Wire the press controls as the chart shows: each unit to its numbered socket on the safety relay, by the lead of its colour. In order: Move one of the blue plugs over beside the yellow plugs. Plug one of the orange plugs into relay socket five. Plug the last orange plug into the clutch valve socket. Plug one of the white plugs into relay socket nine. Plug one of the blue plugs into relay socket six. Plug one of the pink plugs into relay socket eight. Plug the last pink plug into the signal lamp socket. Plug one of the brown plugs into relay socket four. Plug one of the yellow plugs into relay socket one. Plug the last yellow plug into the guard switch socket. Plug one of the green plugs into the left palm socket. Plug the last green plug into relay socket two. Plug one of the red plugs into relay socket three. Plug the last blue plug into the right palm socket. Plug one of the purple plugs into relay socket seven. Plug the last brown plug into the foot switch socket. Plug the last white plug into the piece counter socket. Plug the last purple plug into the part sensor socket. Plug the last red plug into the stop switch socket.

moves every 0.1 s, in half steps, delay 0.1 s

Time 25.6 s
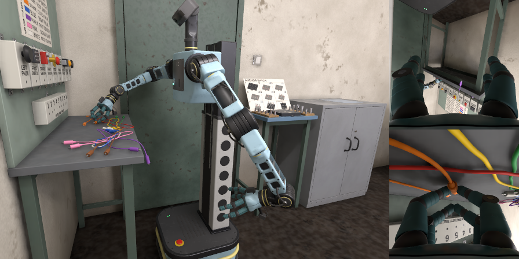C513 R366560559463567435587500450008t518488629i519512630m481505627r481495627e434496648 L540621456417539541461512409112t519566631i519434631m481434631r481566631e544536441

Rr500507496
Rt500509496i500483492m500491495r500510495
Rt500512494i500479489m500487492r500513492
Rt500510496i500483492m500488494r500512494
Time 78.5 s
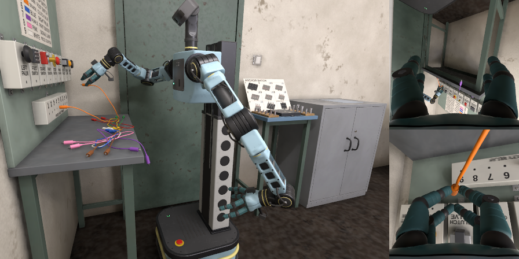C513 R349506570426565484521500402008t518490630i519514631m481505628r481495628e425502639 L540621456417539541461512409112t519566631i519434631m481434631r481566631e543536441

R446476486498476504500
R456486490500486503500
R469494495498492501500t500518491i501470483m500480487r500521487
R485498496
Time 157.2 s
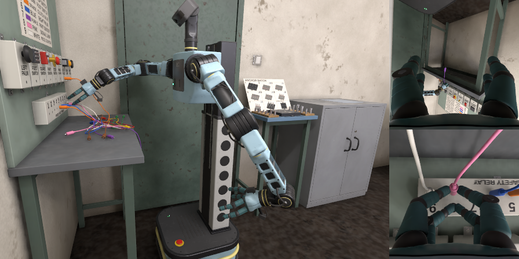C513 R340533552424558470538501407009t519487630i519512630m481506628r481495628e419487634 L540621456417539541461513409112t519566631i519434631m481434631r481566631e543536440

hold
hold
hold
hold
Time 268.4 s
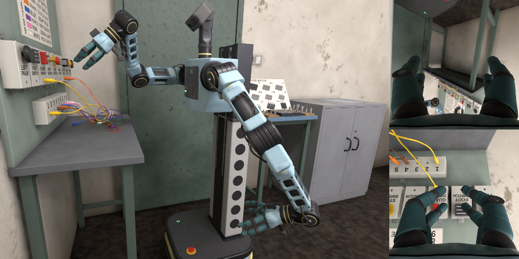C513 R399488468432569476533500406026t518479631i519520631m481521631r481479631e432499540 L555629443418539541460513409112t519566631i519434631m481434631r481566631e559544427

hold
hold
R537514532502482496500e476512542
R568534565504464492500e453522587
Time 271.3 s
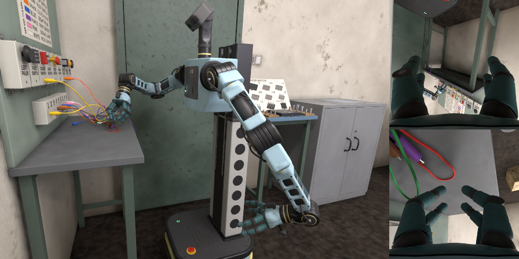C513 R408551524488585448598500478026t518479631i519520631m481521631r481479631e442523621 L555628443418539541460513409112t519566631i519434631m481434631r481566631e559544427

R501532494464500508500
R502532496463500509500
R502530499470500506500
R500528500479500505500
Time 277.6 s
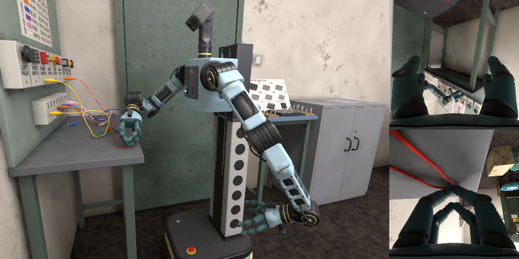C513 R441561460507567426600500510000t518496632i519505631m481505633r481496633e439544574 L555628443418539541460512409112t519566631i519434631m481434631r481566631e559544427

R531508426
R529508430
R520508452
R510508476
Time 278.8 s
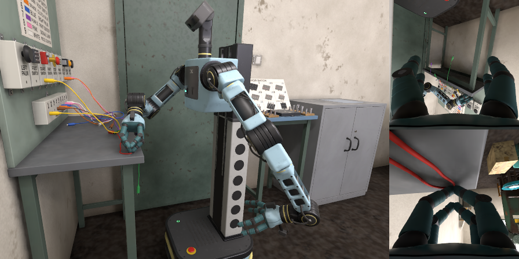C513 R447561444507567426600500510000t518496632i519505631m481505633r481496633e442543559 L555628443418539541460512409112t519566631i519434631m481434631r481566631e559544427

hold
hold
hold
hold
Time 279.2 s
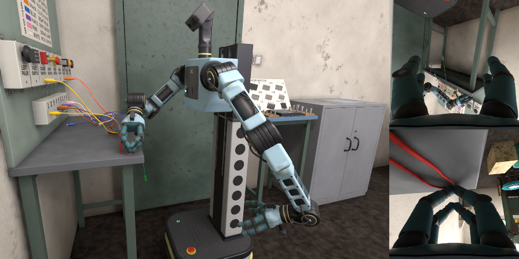C513 R447561444507567426600500510000t518496632i519505631m481505633r481496633e442543559 L555628443418539541460512409112t519566631i519434631m481434631r481566631e559544427

hold
hold
hold
hold
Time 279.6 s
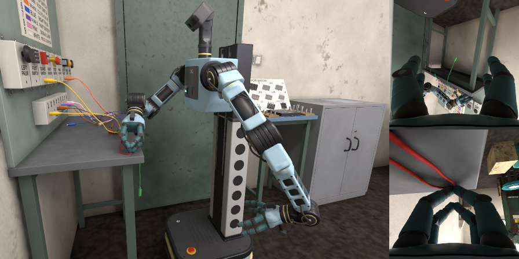C513 R447561444507567426600500510000t518496632i519505631m481505633r481496633e442543559 L555628443418539541460512409112t519566631i519434631m481434631r481566631e559544427

hold
hold
hold
hold
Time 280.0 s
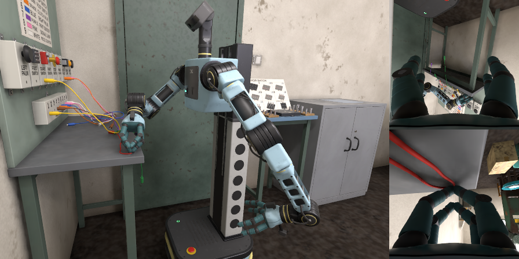C513 R447561444507567426600500510000t518496632i519505631m481505633r481496633e442543559 L555628443418539541460512409112t519566631i519434631m481434631r481566631e559544427

hold
hold
hold
hold
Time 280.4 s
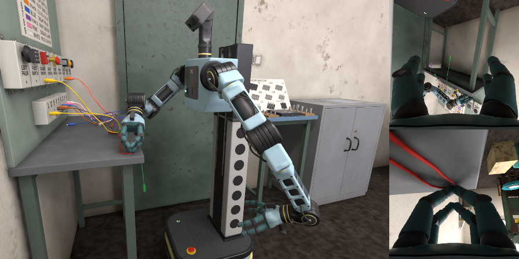C513 R447561444507567426600500510000t518496632i519505631m481505633r481496633e442543559 L555628443418539541460512409112t519566631i519434631m481434631r481566631e559544427

hold
hold
hold
hold
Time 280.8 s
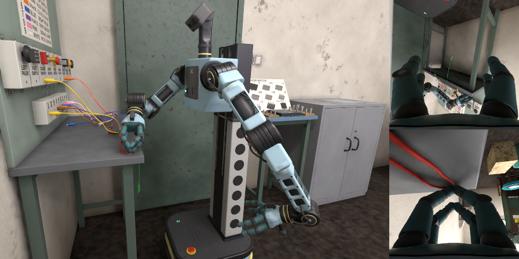C513 R447561444507567426600500510000t518496632i519505631m481505633r481496633e442543559 L555628443418539541460512409112t519566631i519434631m481434631r481566631e559544427

hold
hold
hold
hold
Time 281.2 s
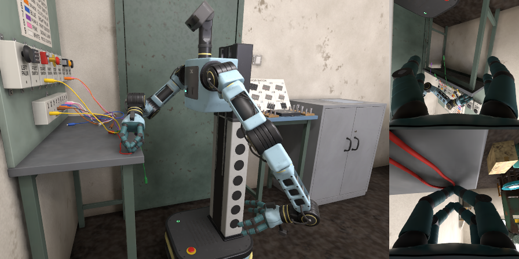C513 R447561444507567426600500510000t518496632i519505631m481505633r481496633e442543559 L555628443418539541460512409112t519566631i519434631m481434631r481566631e559544427

hold
hold
hold
hold
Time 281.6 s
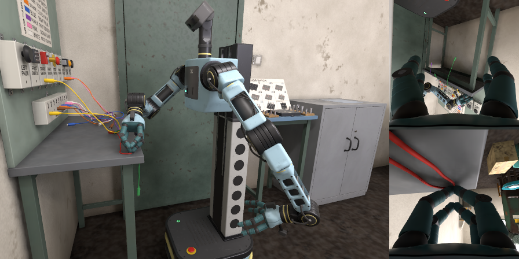C513 R447561444507567426600500510000t518496632i519505631m481505633r481496633e442543559 L555628443418539541460512409112t519566631i519434631m481434631r481566631e559544427

hold
hold
hold
hold
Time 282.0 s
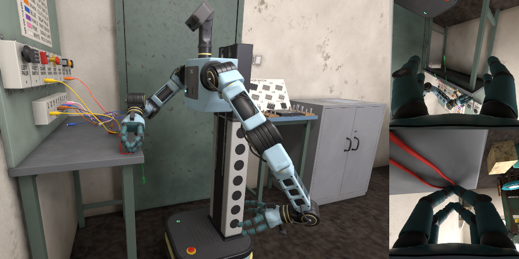C513 R447561444507567426600500510000t518496632i519505631m481505633r481496633e442543559 L555628443418539541460512409112t519566631i519434631m481434631r481566631e559544427

hold
hold
hold
hold
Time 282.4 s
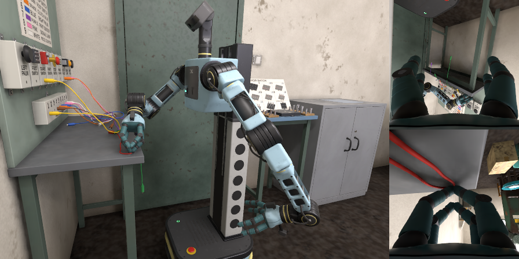C513 R447561444507567426600500510000t518496632i519505631m481505633r481496633e442543559 L555628443418539541460512409112t519566631i519434631m481434631r481566631e559544427

hold
hold
hold
hold
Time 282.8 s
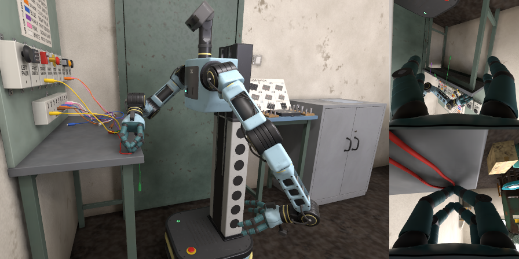C513 R447561444507567426600500510000t518496632i519505631m481505633r481496633e442543559 L555628443418539541460512409112t519566631i519434631m481434631r481566631e559544427

hold
hold
hold
hold
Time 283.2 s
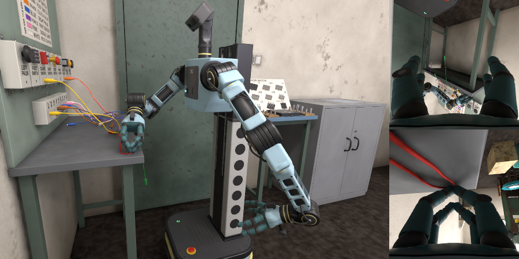C513 R447561444507567426600500510000t518496632i519505631m481505633r481496633e442543559 L555628443418539541460512409112t519566631i519434631m481434631r481566631e559544427

hold
hold
hold
hold
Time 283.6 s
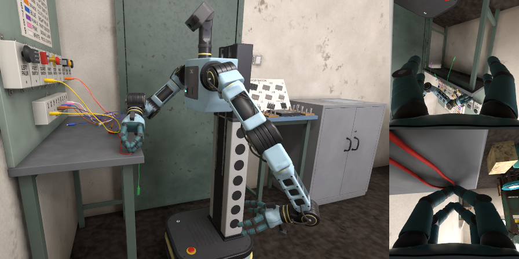C513 R447561444507567426600500510000t518496632i519505631m481505633r481496633e442543559 L555628443418539541460512409112t519566631i519434631m481434631r481566631e559544427

hold
hold
hold
hold
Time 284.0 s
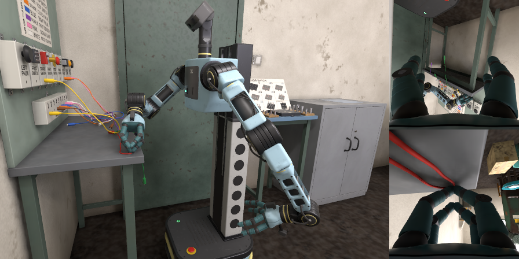C513 R447561444507567426600500510000t518496632i519505631m481505633r481496633e442543559 L555628443418539541460512409112t519566631i519434631m481434631r481566631e559544427

hold
hold
hold
hold
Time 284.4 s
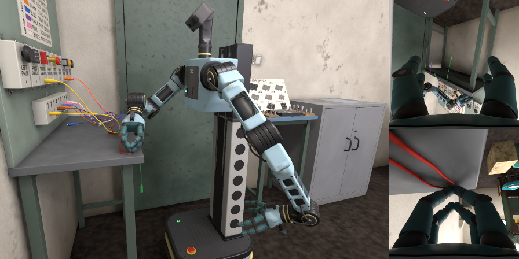C513 R447561444507567426600500510000t518496632i519505631m481505633r481496633e442543559 L555628443418539541460512409112t519566631i519434631m481434631r481566631e559544427

hold
hold
hold
hold
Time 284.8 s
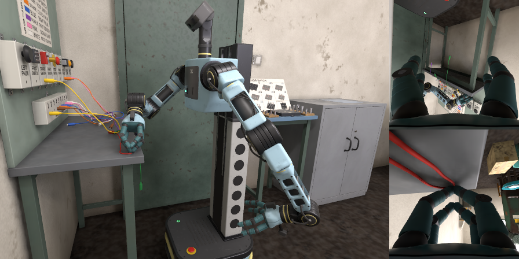C513 R447561444507567426600500510000t518496632i519505631m481505633r481496633e442543559 L555628443418539541460512409112t519566631i519434631m481434631r481566631e559544427

hold
hold
hold
hold
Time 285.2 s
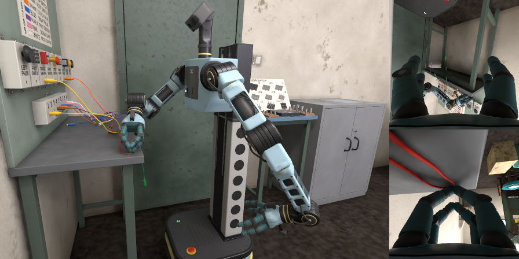C513 R447561444507567426600500510000t518496632i519505631m481505633r481496633e442543559 L555628443418539541460512409112t519566631i519434631m481434631r481566631e559544427

hold
hold
hold
hold
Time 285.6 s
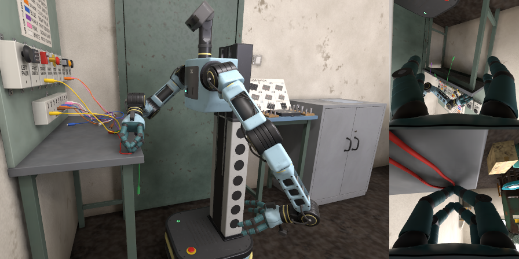C513 R447561444507567426600500510000t518496632i519505631m481505633r481496633e442543559 L555628443418539541460512409112t519566631i519434631m481434631r481566631e559544427

hold
hold
hold
hold
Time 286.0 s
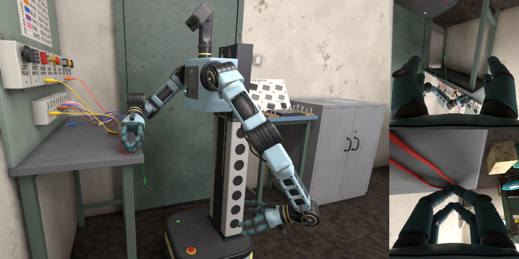C513 R447561444507567426600500510000t518496632i519505631m481505633r481496633e442543559 L555628443418539541460512409112t519566631i519434631m481434631r481566631e559544427

hold
hold
hold
hold
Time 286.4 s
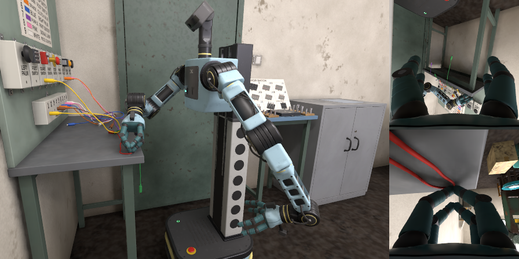C513 R447561444507567426600500510000t518496632i519505631m481505633r481496633e442543559 L555628443418539541460512409112t519566631i519434631m481434631r481566631e559544427

hold
hold
hold
hold
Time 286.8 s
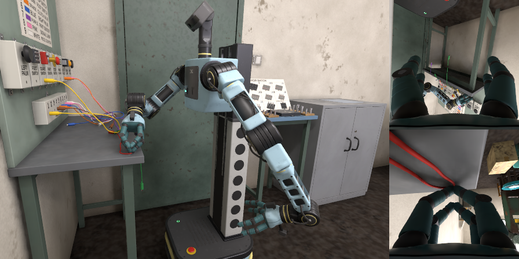C513 R447561444507567426600500510000t518496632i519505631m481505633r481496633e442543559 L555628443418539541460512409112t519566631i519434631m481434631r481566631e559544427

hold
hold
hold
hold
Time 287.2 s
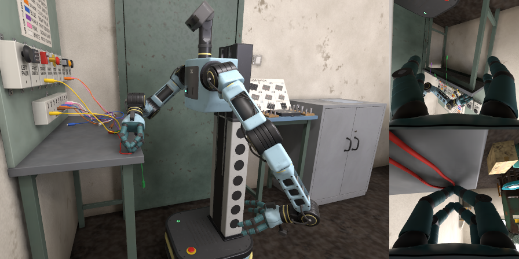C513 R447561444507567426600500510000t518496632i519505631m481505633r481496633e442543559 L555628443418539541460512409112t519566631i519434631m481434631r481566631e559544427

hold
hold
hold
hold
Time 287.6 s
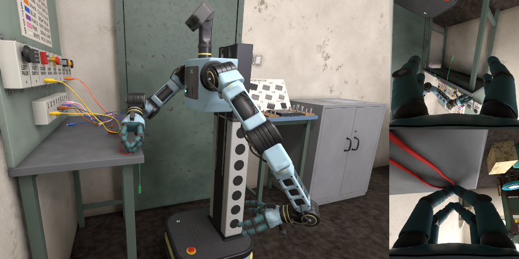C513 R447561444507567426600500510000t518496632i519505631m481505633r481496633e442543559 L555628443418539541460512409112t519566631i519434631m481434631r481566631e559544427

hold
hold
hold
hold
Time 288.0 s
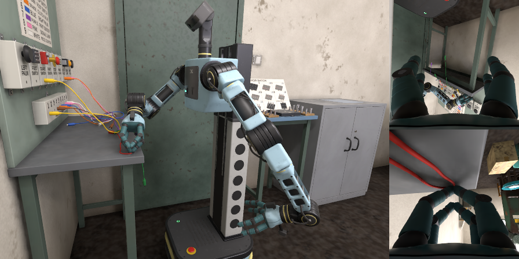C513 R447561444507567426600500510000t518496632i519505631m481505633r481496633e442543559 L555628443418539541460512409112t519566631i519434631m481434631r481566631e559544427

hold
hold
hold
hold
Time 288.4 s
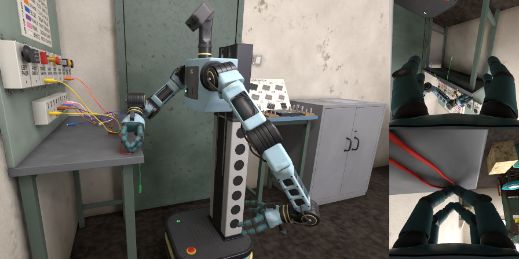C513 R447561444507567426600500510000t518496632i519505631m481505633r481496633e442543559 L555628443418539541460512409112t519566631i519434631m481434631r481566631e559544427

hold
Rt501527481i500465472m500461468r500539467
Rt501515489i500478484m500475481r500525481
Rt501496497i500501497m500500495r500500495
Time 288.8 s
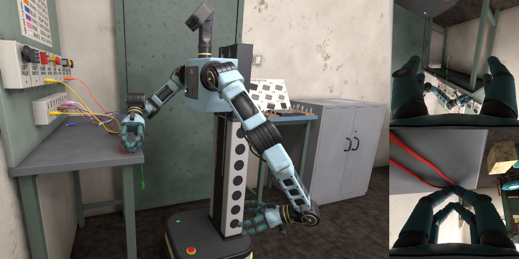C513 R447561444507567426600500510000t518496632i519505631m481505633r481495633e442543559 L555628443418539541460512409112t519566631i519434631m481434631r481566631e559544427

R502508499t500484499i500515500m500515498r500484498
Rt500483501i500518502m500516500
Rt500484502i500520502
Rt501489502i500519503
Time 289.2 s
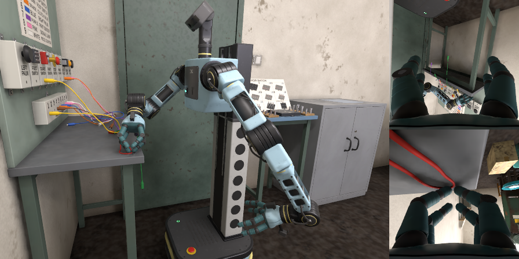C513 R447561444507567426600500510009t518485630i519510629m481514630r481486630e442543559 L555628443418539541460513409112t519566631i519434631m481434631r481566631e559544427

Rt501492501i500517502
Ri500514502
hold
R500500503504500499500t500504500i500496500m500493498r500507499
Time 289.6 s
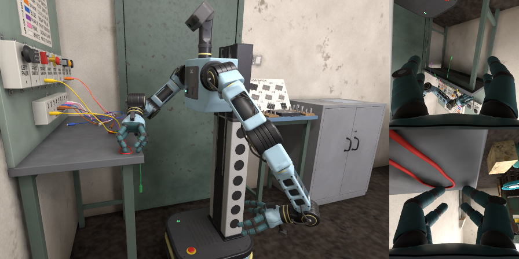C513 R447561444507567426600500510031t518477631i519523630m481521631r481480631e442543559 L555628443418539541460512409112t519566631i519434631m481434631r481566631e559544427

R497480507517500500500t500512497i500482496m500483494r500516495
R498456511530500504500t500520493i500471489m500473487r500526488e484460457
R498436514535502505500t500499500i500500501m500505501r500494501
R500436514535502505500
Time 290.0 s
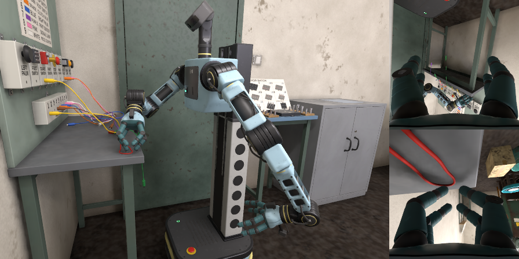C513 R447558445507573432600500510009t518486628i519511628m481508627r481492627e440540556 L555628443418539541460513409112t519566631i519434631m481434631r481566631e559544427

R501456512524500503500t500489504m500515505
R502478506
hold
hold
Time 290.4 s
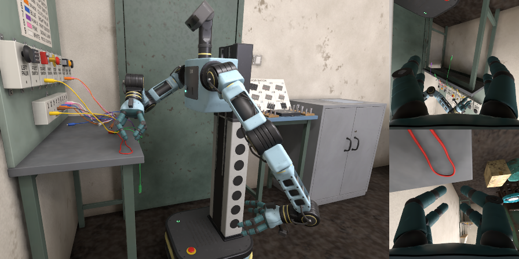C513 R447550446505583444600500510024t518479631i519519631m481520631r481480631e438532549 L555628443418539541460513409112t519566631i519434631m481434631r481566631e559543427

hold
hold
hold
hold
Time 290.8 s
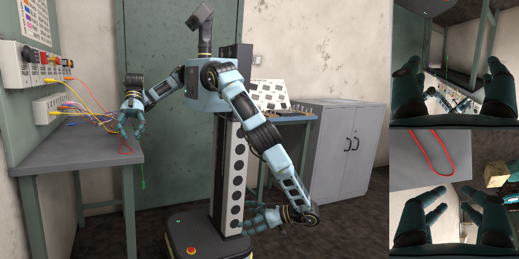C513 R447550446505583444600500510025t518479631i519520631m481521631r481479631e438532548 L555628443418539541460513409112t519566631i519434631m481434631r481566631e559543427

hold
hold
hold
hold
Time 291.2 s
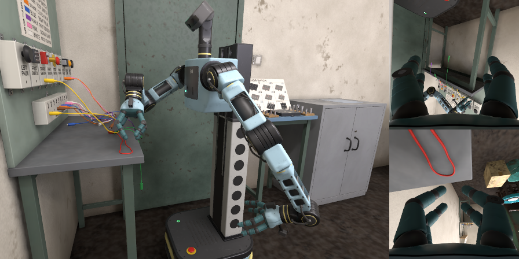C513 R447550446505583444600500510025t518479631i519520631m481521631r481479631e438532548 L555628443418539541460513409112t519566631i519434631m481434631r481566631e559543427

hold
hold
hold
hold
